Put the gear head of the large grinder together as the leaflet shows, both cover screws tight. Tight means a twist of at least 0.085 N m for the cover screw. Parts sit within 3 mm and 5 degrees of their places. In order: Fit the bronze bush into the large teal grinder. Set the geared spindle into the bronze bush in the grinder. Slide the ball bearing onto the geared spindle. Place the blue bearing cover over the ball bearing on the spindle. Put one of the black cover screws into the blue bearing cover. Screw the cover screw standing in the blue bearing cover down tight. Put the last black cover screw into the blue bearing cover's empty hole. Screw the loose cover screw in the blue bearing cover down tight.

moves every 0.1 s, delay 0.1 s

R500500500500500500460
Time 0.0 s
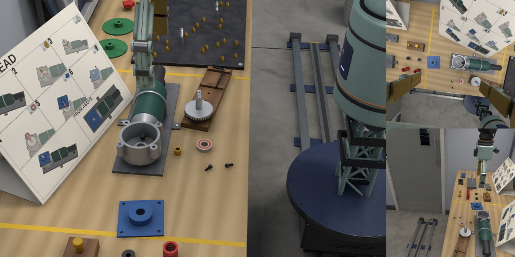C540 R482640467500600500510500600176e567507532

R500501500500500500460
R501503501500500500460
R502511503500499500460
R503521505500498500460
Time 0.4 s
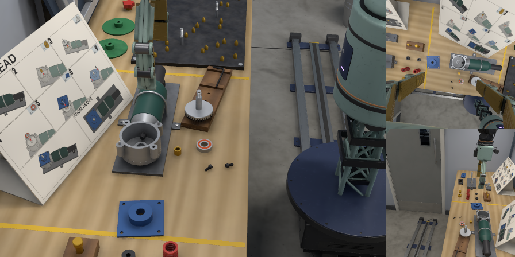C540 R482641467500600500510500600153e567507532

R505533508500498500460
R507542511500498500460
R508547513500497500460
R508549514500496500460
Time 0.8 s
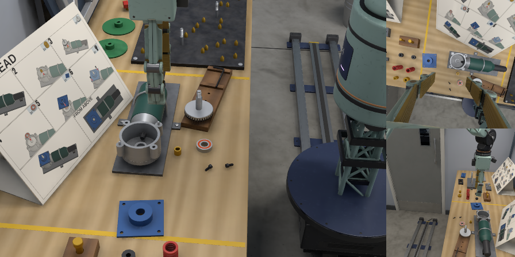C540 R485659472501600500505500600088e563510531

R508549514500496501460
R508549514500497501460
R508549513499497500473
R509549514499497500500
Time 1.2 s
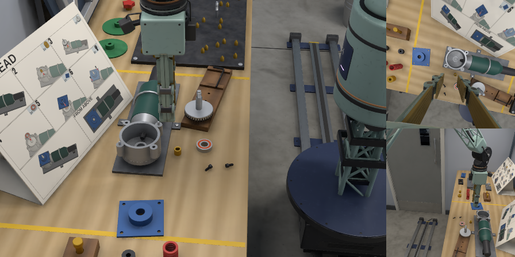C540 R488677477500600500501500600038e559514529

R508548513500497501500
R507545512500497501500
R506540509500497500500
R504531507
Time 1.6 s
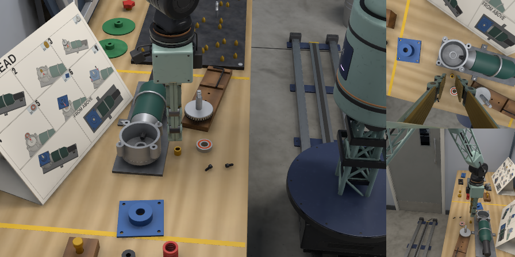C540 R491698482500600500496500600033e553521526

R503519503500499501500
R501509502
hold
R500501500
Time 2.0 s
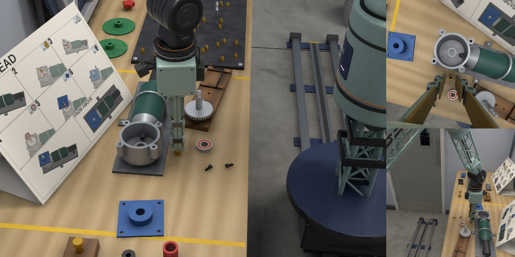C540 R492705483500600500495500600033e549525524

hold
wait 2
R500501500
R500503500
R501506500
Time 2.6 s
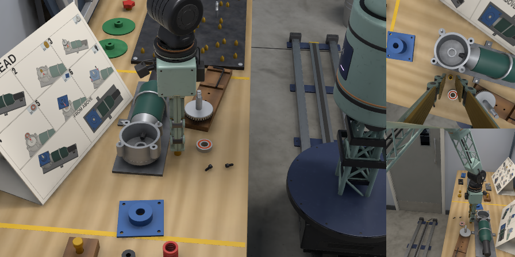C540 R492706483500600500495500600033e549526524

R501510500
R501511500
R500510500
R500506500
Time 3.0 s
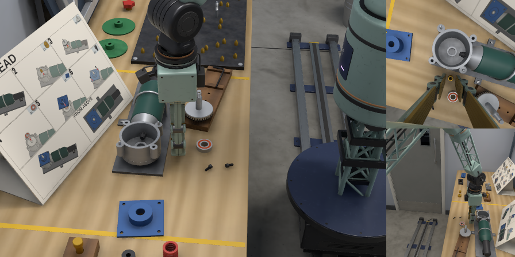C540 R492710483500600500495500600033e547528523

R499504500
R500502500
hold
R500500500500500500467
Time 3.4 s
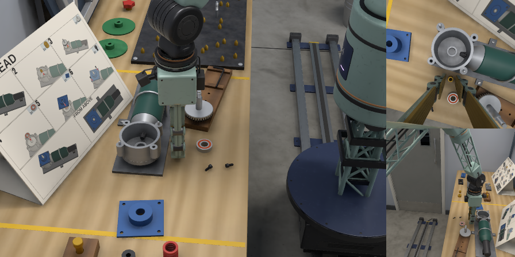C540 R492711483500600500495500600033e546529522

hold
R500500500
hold
hold
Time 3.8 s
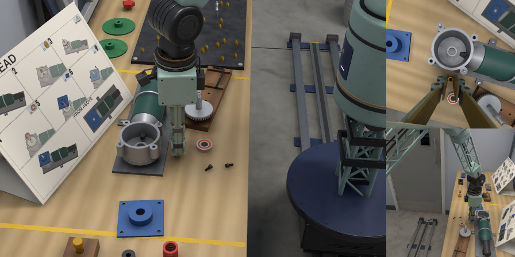C540 R492711483500600500495500600017e546529522

hold
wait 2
R500498500
R500494500
R499484500500498500500
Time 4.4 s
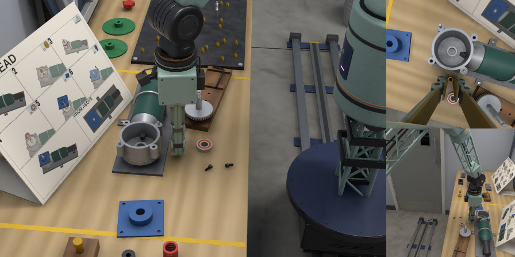C540 R492711483500600500495500600016e546529522

R496474499500495500500
R492462499500489499500
R489457498501483499500
R486458498501478499500
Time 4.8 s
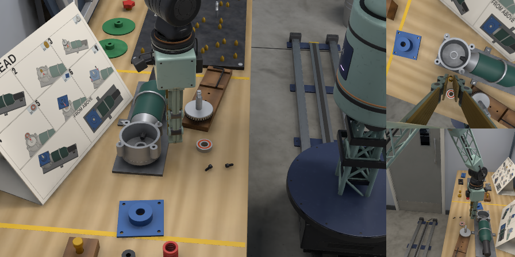C540 R490698483500600500483500598016e550523526

R482464497500474500500
R479472497500471500500
R478479497500469500500
R478488497501468500500
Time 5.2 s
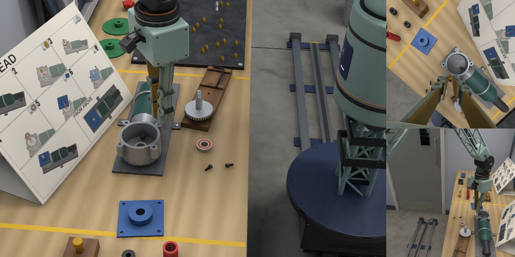C540 R482683482500600500446500584016e554518530

R478497498500467500500
R479509497500470500500
R482517497500474501500
R487521498500481501500
